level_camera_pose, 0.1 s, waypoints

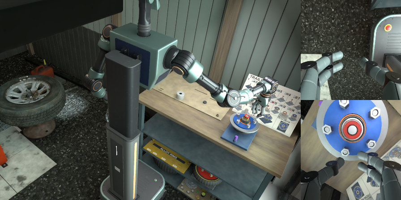R 738 1001 1183, 0 100 0, -9 0 100, 24, tips 0 -21 146, 12 20 147, -12 20 147. L -233 1369 1434, -11 99 6, 73 12 -67, 30, tips 0 24 145, 12 -23 147, -12 -23 147. Base. Camera 2028, 4 62 79, 100 -6 0
R684750546500600500491500600024t500500500i500500500m500500500 L442842608489599506573512433030t500500500i500500500m500500500 B500500500

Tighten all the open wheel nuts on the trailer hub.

R683751551499600500441500581024 L442842609489599506573513433030
